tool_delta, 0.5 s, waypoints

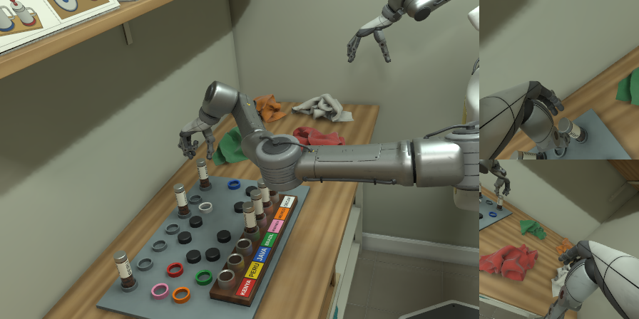R 379 501 1493, 0 100 0, -87 0 49, 104, tips 9 -10 133, 25 112 135, 7 113 135, -11 113 131. L -204 665 1246, 0 100 0, 93 0 -37, 44, tips 14 -20 134, 26 -81 135, 7 -81 135, -11 -43 71. Base. Camera 1602, -6 49 87, 99 12 0

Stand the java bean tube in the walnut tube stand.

R500500500500500500500 L498500500500500500501t500500500r500500500 B500500500
